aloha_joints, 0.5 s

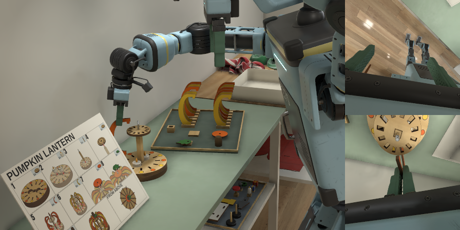R joints 104 33 -93 74 -95 80 38, 609 -230 180, 16 0 -99, -6 100 -1, 4. L joints 6 135 45 104 -38 102 -138, 323 288 531, 0 0 -100, 0 -100 0, 110. Torso joints 486. Base. Camera 407 1362 812, 1 -93 -36, -100 0 -5
[0.107, 2.360, 0.784, 1.810, -0.665, 1.777, -2.412, 1.00, 1.824, 0.583, -1.626, 1.298, -1.664, 1.388, 0.666, 0.04, 0.486, 0.000, 0.000, 0.000]

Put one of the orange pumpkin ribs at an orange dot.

[0.107, 2.359, 0.783, 1.810, -0.665, 1.776, -2.412, 1.00, 1.804, 0.576, -1.633, 1.313, -1.680, 1.367, 0.690, 0.00, 0.486, 0.000, 0.000, 0.000]
